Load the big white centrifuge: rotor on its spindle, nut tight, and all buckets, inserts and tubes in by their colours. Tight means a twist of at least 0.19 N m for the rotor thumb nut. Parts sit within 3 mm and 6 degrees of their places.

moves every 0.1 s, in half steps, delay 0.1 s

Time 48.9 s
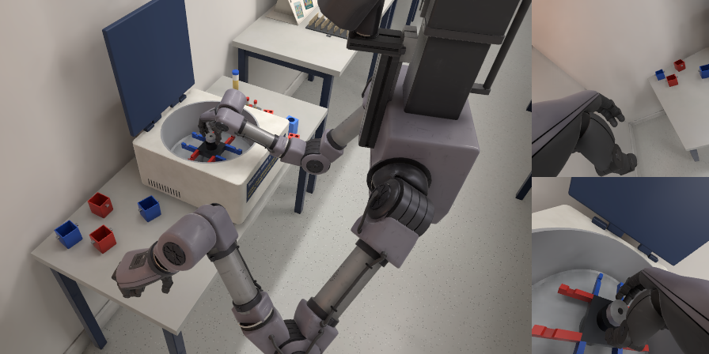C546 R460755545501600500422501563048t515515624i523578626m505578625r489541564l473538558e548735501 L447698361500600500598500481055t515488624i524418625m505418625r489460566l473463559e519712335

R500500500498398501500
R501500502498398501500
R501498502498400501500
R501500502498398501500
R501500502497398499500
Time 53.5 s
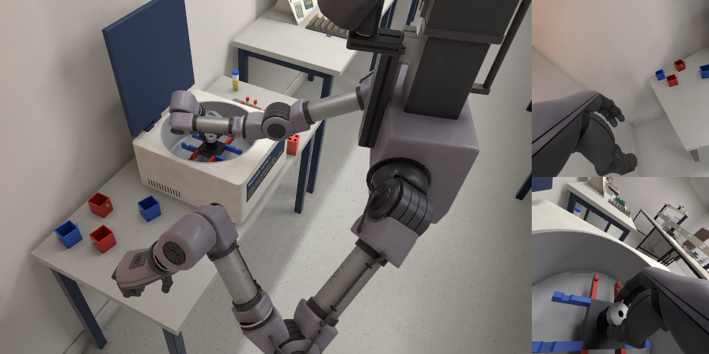C546 R459755546500600499578500563032t515521624i522568626m505569625r488542556l472540551e516702502 L447698361500600500598500481055t515488624i524418625m505418625r489460566l473463559e519712335

Rt501513498i499492498m500493498
R499500498t501515497i499491498
hold
hold
R501500497500494500500t501509499i500495499m500495499
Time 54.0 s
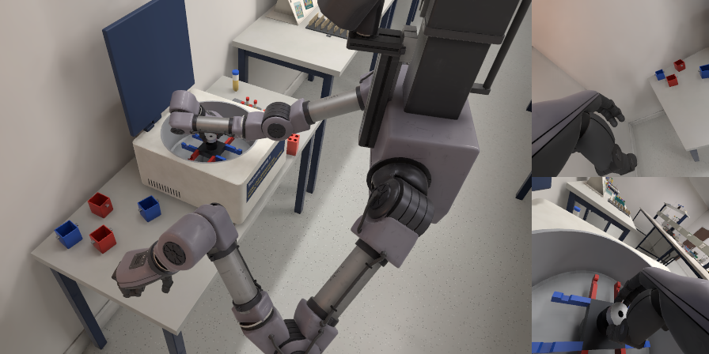C546 R459755546500600500578500563033t515521624i522568626m505569625r488543556l472540551e516702502 L447698361500600500598500481055t515488624i524418625m505418625r489460566l473463559e519712335

R501500497500482500500t500501500i500499500m500499500
R498500496500448500500t500499500i500501500m500501500
R497502495500416500500
R500502496501402502500t499499500m500500499
R501500497501400502500t500498500i500500499m500500499
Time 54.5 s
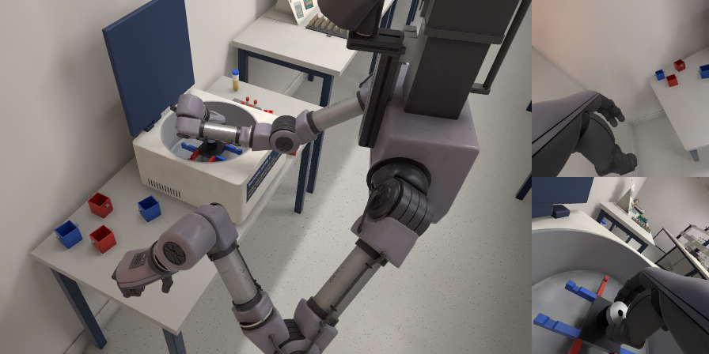C546 R459755545500600499549500587036t515520624i523571626m505571626r488543556l472540551e524715498 L447698361500600500598500481055t515488624i524418625m505418625r489460566l473463559e519712335

R499500498501396502500t500495500i500502499m500504500
R498500496500398500500t500494500i501507499m500509500r500498504l500498503
R501500497500400500500t500497500i501508499r500499505l501498505
R501500502501398502500m500504500r500499505l501498506
R501500502501396502500t500501500i500501500m500499500r500499505l500499505
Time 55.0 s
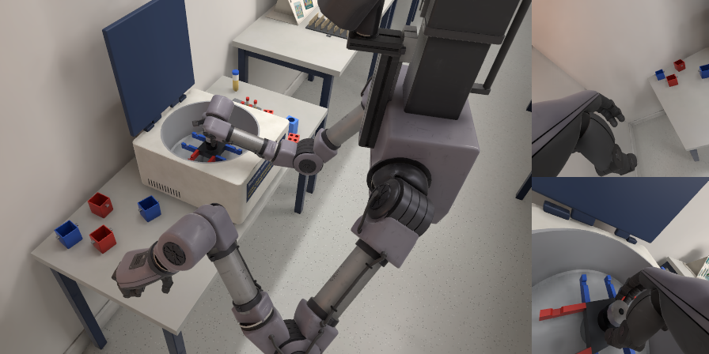C546 R459755544500600499449501586049t515514624i523578625m505579625r488542560l473538555e546734498 L447698361500600500598500481055t515488624i524418625m505418625r489460566l473463559e519712335

R501500502500396500500t500501500r500499505
R501500502500398500500t500501500r500499504l500500502
R501498502498400501500i500499500
R500500500497400499500
R501500502497398499500
